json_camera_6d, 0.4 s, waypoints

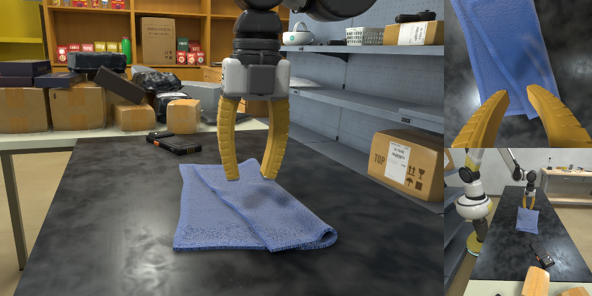R 41 40 499, -2 96 29, 99 -1 11, 34. Camera 248, 2 -96 -28
{"arm": {"position": [0.041, 0.040, 0.499], "rotation": [-0.106, -0.290, 0.951, 0.994, -0.009, 0.109], "gripper": 0.034}}

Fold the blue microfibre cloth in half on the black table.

{"arm": {"position": [0.075, 0.069, 0.402], "rotation": [-0.092, -0.276, 0.957, 0.995, -0.004, 0.095], "gripper": 0.034}}
